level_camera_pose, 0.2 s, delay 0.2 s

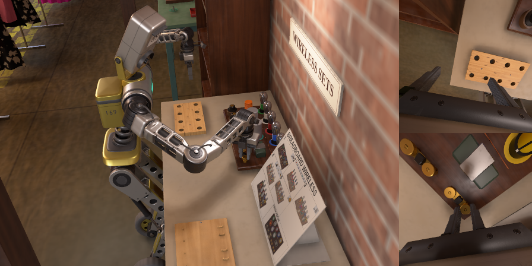R 111 1154 1441, -1 100 8, 92 4 -39, 22. L -127 1024 2002, 0 100 0, 9 0 -100, 110. Base. Camera 1216, -4 58 82, 100 7 0
R528788610499600508592504461022 L468756751500600500509500400110 B500500500

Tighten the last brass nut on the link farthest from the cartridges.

R528788610499600508593504464037
